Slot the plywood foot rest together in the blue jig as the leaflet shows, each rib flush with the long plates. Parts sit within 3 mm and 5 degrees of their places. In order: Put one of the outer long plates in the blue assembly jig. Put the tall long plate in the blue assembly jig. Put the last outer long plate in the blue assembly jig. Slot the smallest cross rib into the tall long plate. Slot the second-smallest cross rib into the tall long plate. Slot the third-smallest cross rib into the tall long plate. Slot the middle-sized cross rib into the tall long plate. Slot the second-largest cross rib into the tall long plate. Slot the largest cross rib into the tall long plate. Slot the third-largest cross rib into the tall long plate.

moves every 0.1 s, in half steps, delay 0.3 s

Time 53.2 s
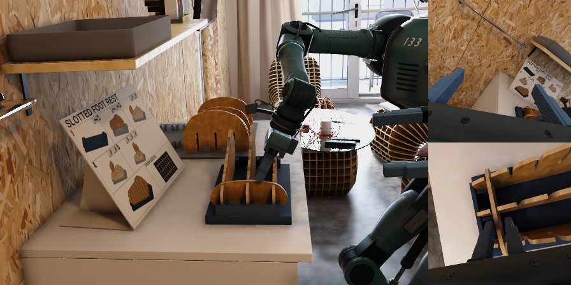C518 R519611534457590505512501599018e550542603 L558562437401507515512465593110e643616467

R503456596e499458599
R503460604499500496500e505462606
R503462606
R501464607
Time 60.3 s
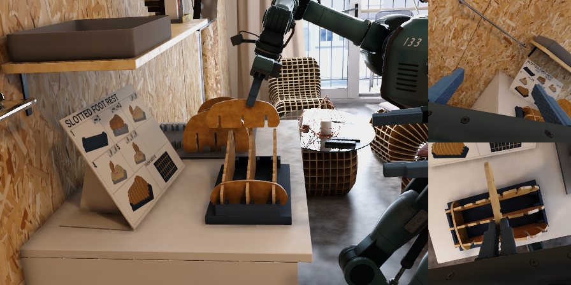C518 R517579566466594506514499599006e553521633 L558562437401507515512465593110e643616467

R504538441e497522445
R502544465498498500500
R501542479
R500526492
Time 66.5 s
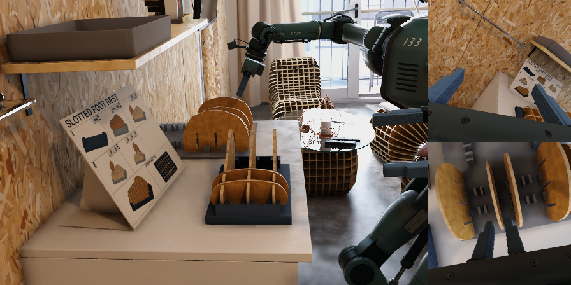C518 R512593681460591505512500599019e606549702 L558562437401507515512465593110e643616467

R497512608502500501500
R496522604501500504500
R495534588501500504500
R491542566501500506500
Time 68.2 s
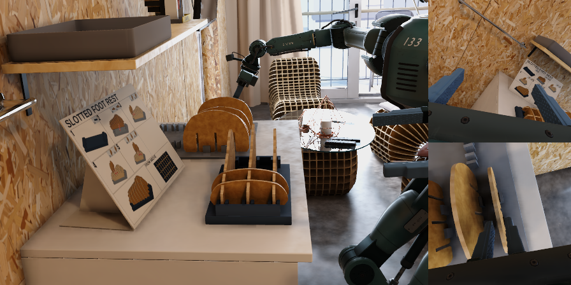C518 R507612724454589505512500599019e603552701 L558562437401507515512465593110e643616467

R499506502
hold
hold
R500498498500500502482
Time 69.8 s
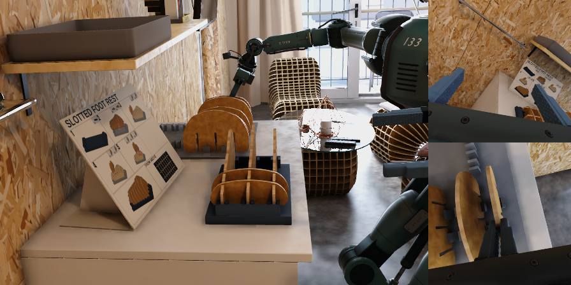C518 R505607724454589506512500599006e603551701 L558562437401507515512465593110e643616467

R515416445507504502500
R514428429
R512448413
R511466403
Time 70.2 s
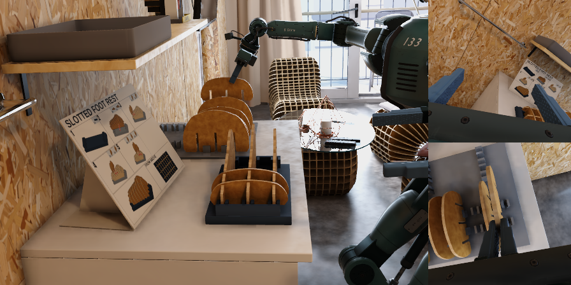C518 R508588718453588510515497599006e608551702 L558562437401507515512465593110e643616467

R507484395498500499500
R507492391
R507496391498498499500e480480495 Le502500500
R507496391496498499500e478476493
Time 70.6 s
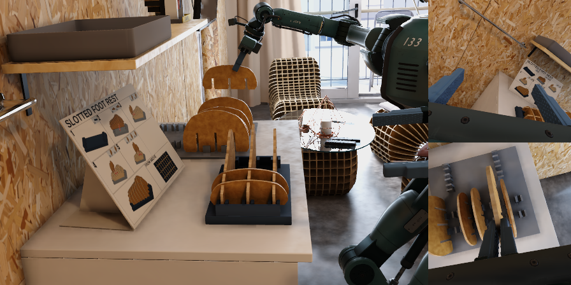C518 R511575698452587512516495599006e608550702 L558562437401507515512465593110e643616467

R507494393e469474489
R507498393e464470486
R505496392498498499500e456466482
R507496391
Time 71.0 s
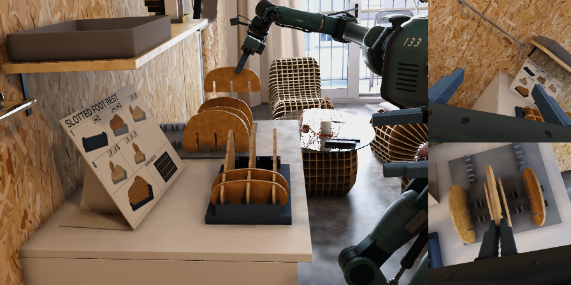C518 R512574677453587510515497599006e605546701 L558562437401507515512465593110e643616467

R507496391
R507496393498500500500
R505494394
R507496391498498499500
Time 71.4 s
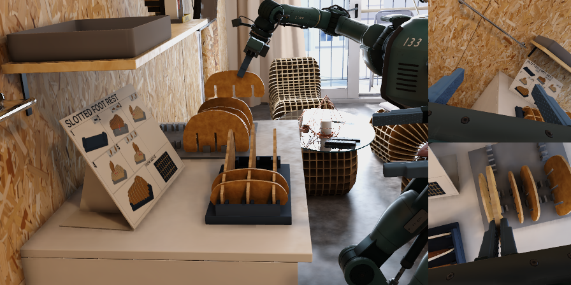C518 R514574654453588509515498599006e595540698 L558562437401507515512465593110e644616467

R507494391e440458447
R507494393498498500500e442458440
R507496393e443462434
R505498394e442466423
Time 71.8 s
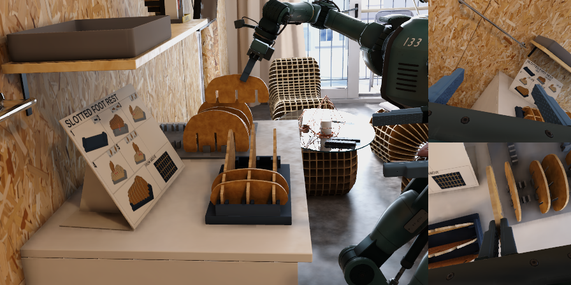C518 R515573631454588508514499599006e582532689 L558562437401507515512465593110e644616467

R505496394e447466418
R507498391498498500500
R507502393
R505506394
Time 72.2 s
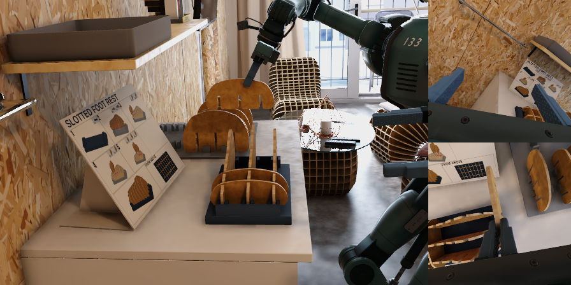C518 R517572605454588507514500599006e567522670 L558562437401507515512465593110e644616467

R505510394
R506514396e471492404
R506520398498498500500e477496405
R505528402
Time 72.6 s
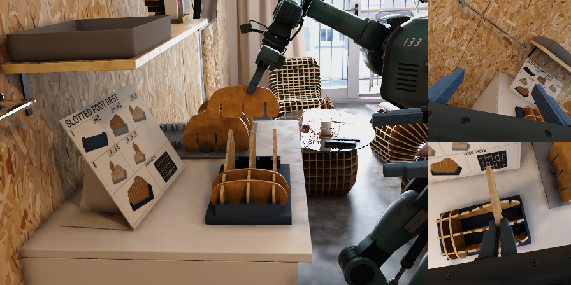C518 R518573582454589506513500599006e557519650 L558562437401507515512465593110e644616467

R503534419500498500500
R504538439
R503542462
R501542479
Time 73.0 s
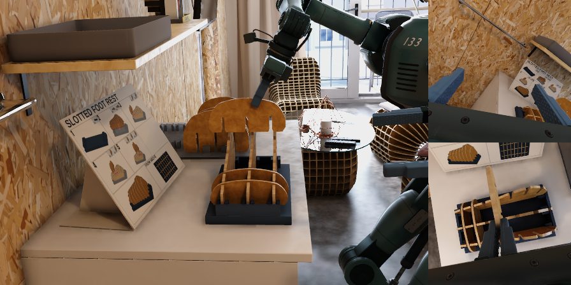C518 R520578561454589505512501599006e553520630 L558562437401507515512465593110e644616467

R500528492
hold
hold
hold
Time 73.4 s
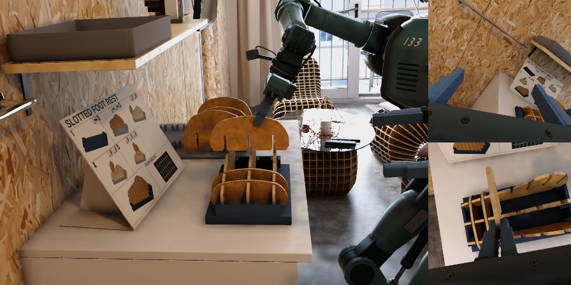C518 R520586553454589505512500599006e551523624 L558562437401507515512465593110e644616467

R500524500
R500548502498500499500
R500558502
R498552500
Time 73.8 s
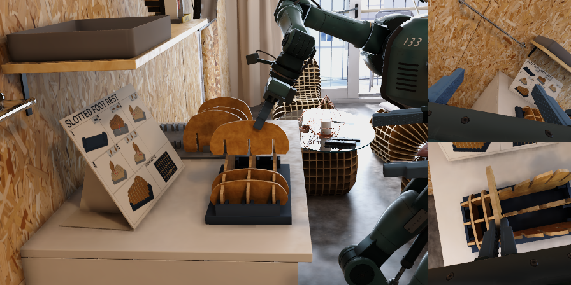C518 R520588553454589505512501599006e551524624 L558562437401507515512465593110e644616467

R500542500
R502530500
R502522500
R502522500
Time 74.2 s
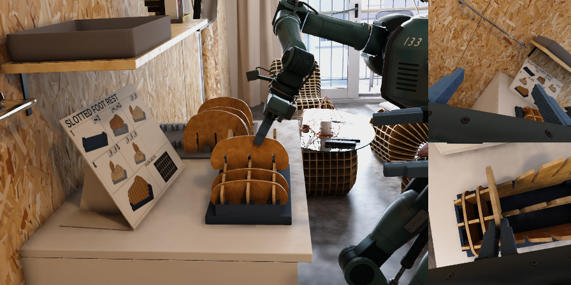C518 R520599553454589504512502599006e549530623 L558562437401507515512465593110e644615467

R500524500
R500526500
R500536500
R500544500e497516488
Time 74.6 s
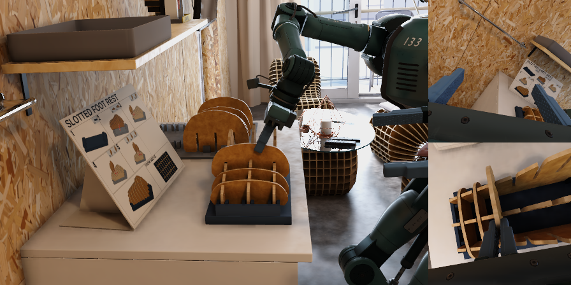C518 R520603553455589504512502599006e548531623 L558562437401507515512465593110e644616467

R498542500
R498532500
R498522500
hold
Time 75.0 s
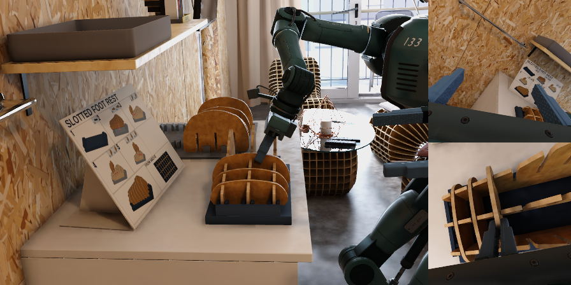C518 R520609553454589504512502599006e548534622 L559562437401507515512465593110e644616467

hold
hold
R498508500502500500513
hold
hold
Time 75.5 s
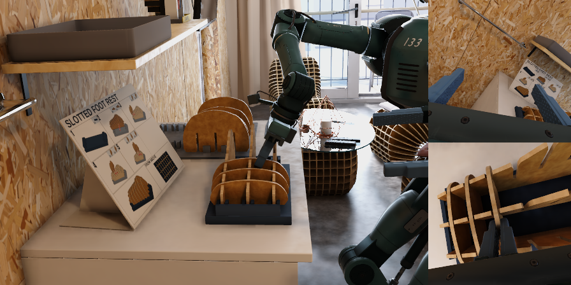C518 R520612553454589504512502599006e547536621 L559562437401507515512465593110e643616467

hold
R502486501
R503464503498500500500
R502452510
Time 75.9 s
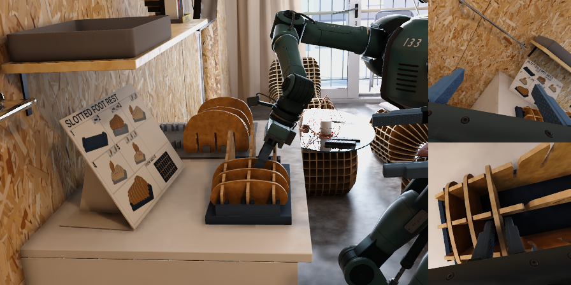C518 R520613553454589505512501599019e547536620 L558562437401507515512465593110e643616467

R504452517
R508456533
R514460556500500498500
R516468576
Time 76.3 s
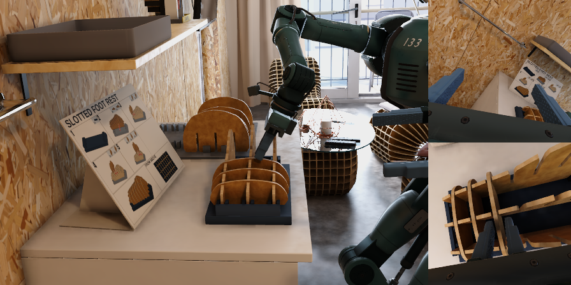C518 R520606555454589504512502599019e548533623 L558562437401507515512465593110e643616467

R519476586500498498500
R518484592501498498500e525482593
R516490599e532486597
R513492604501500498500e539498602
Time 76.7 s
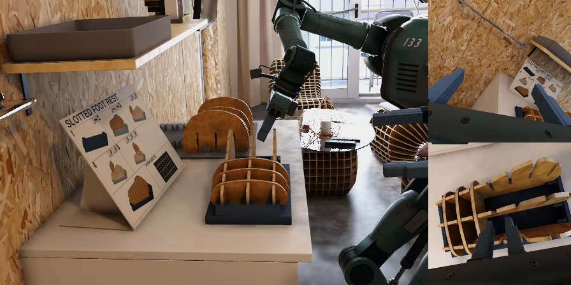C518 R523598568455589503512502599019e550528635 L558562437401507515512465593110e643616467

R509496607e548506606
R501498607e554514602
R491500607e560516596
R481504608501500498500
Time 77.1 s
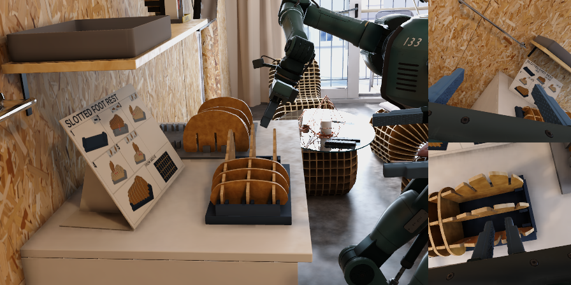C518 R526595592456590503510502599019e560526662 L558562437401507515512465593110e643616467

R476506605
R472508604500502498500
R472508604
R472508604e561530549
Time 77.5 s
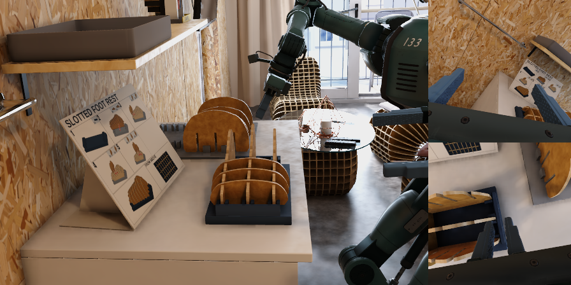C518 R524596612456590503510501599019e570529678 L558562437401507515512465593110e643616467

R470508604e557528540
R469510602502500500500e551526533
R469512602
R467514601
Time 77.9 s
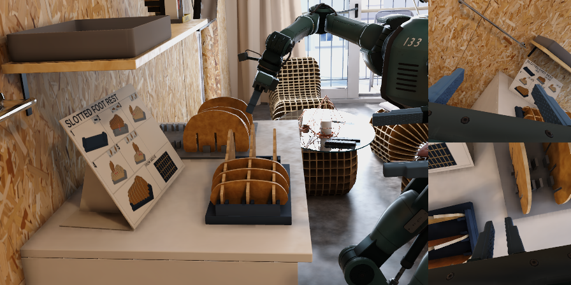C518 R517597635457590503511502599019e584537691 L558562437401507515512465593110e643616467

R466520599
R466522589502502500500
R470522573
R473520558
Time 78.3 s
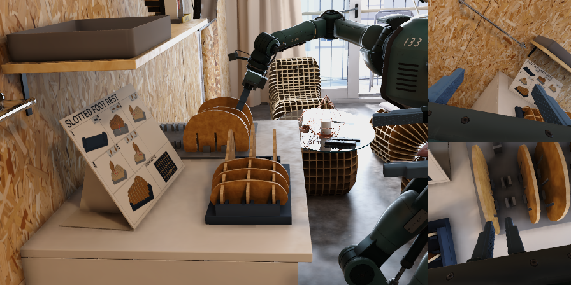C518 R511600656457590504511501599019e594543698 L558562437401507515512465593110e643616467

R477520549500500500500
R483514533
R493506514
hold
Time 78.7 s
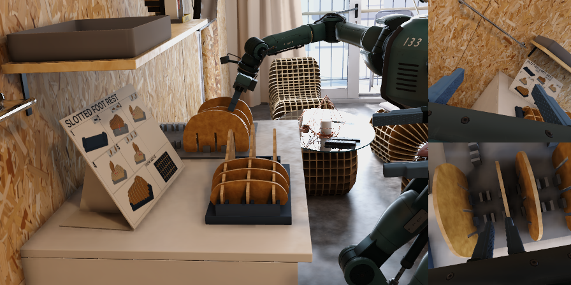C518 R504605673458591504512501599019e596546699 L558562437401507515512465593110e643616467

hold
R492514502
R486530501502502500500
R484534502
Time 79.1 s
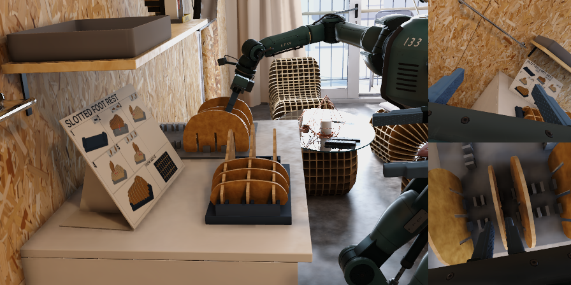C518 R503606674458591504512501599019e596546699 L558562437401507515512465593110e644616467

R488528501
R492520502
R496510501
R498504500
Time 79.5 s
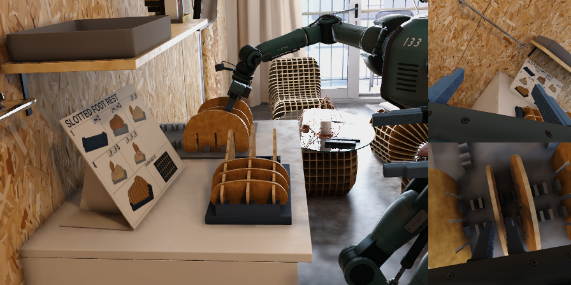C518 R500611675458591505513500599019e593546697 L558562437401507515512465593110e644616467

hold
hold
R500500500500500500482
hold
hold
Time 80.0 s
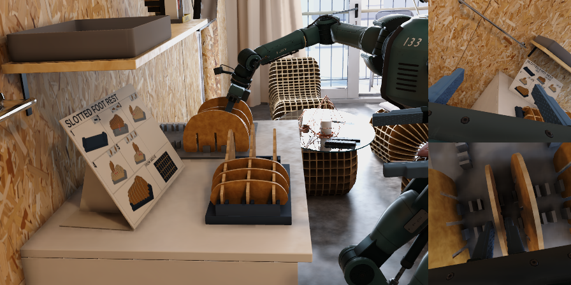C518 R499614675458591505513500599019e591547697 L558562437401507515512465593110e644616467

hold
hold
hold
R500498500
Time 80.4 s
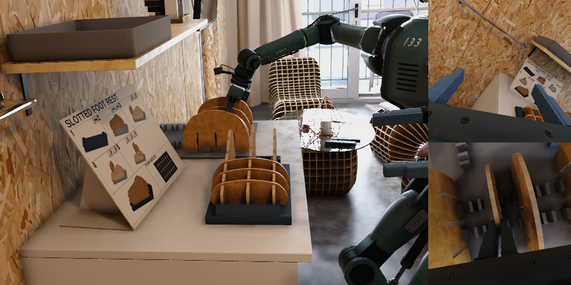C518 R499614675458591505513500599006e591547697 L558562437401507515512465593110e644616467

R500484500
R500466500
R500448500500500500500
R501434498
R506428484
R511426469502502501500
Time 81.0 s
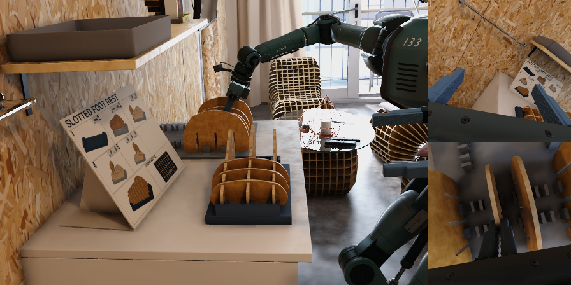C518 R499610675458591505513500599006e592546697 L558562437401507515512465593110e643616467

R517424451502504501500
R522426437502504501500
R524428430502504501500
R525430426502504501500e484462485
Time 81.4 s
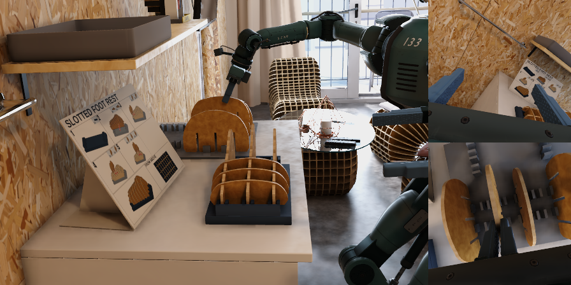C518 R501596672458590506513500599006e593544697 L558562437401507515512465593110e643616467

R524438420502502501500
R520450413
R518468405
R517480399498500499500
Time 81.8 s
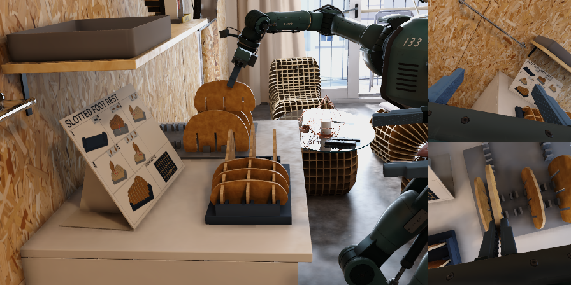C518 R506580657457590509516498599006e591538695 L558562437401507515512465593110e643616467

R516488397
R514490396498498499500e453462450
R514492396498496499500e453460443
R514492396e454464439
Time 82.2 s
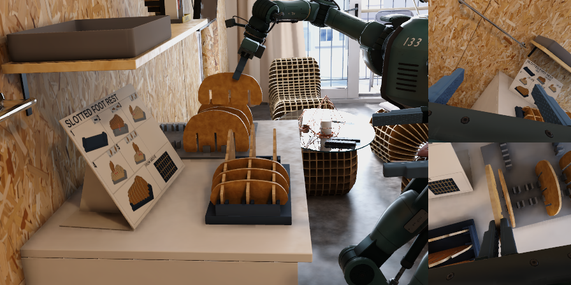C518 R511572635457590509517498599006e580529686 L558562437401507515512465593110e644616467

R514494396498498499500e455470435
R514494396498498499500e456472430
R514494396e459474426
R514496398498498500500e462476421
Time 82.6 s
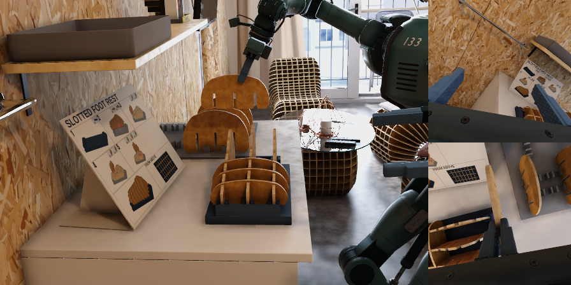C518 R513570615458590508515499599006e572522677 L558562437401507515512465593110e644616467

R513500402e467482422
R512502406498498500500e471486423
R514508406e474492420
R513514408500496500500e479496421
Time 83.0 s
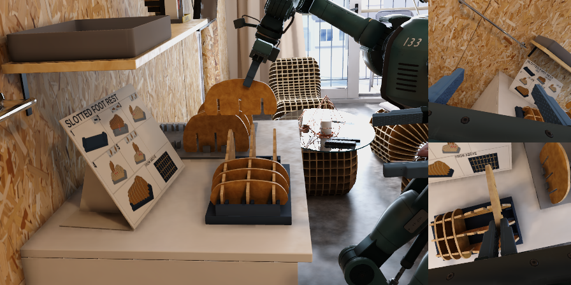C518 R517569590458591506514500599006e562516656 L558562437401507515512465593110e644615467

R510524423e482502432
R509532444
R506540466498500500500
R502542483
